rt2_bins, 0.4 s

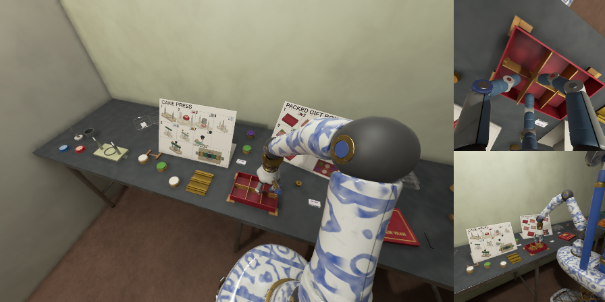R 441 139 74, 1 -3 -100, -1 100 -3, 35, tips 0 -26 146, 22 13 146, -22 13 146. Base. Camera 16 176 733, 65 21 -73, 31 -95 0

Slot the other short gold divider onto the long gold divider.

0 129 124 123 125 129 127 192 128 128 128 128 128 128 128 128 128 128 128 128
